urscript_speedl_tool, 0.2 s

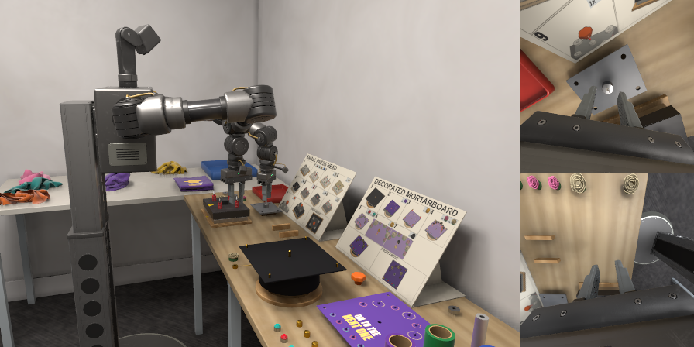R -85 444 1434, 0 100 0, -84 0 -55, 29. L 36 531 1762, 0 100 0, -40 0 -92, 38. Base. Camera 611, 0 23 97, 100 -1 0

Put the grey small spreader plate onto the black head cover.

speedl(in_tool([0.000, 0.000, 0.000, 0.00, 0.00, 0.00]), a=5) # right
rq_move(189) # right
speedl(in_tool([-0.011, 0.003, 0.095, 0.00, 0.00, 0.00]), a=5) # left
rq_move(167) # left
set_base([0.000, 0.000, 0.00])
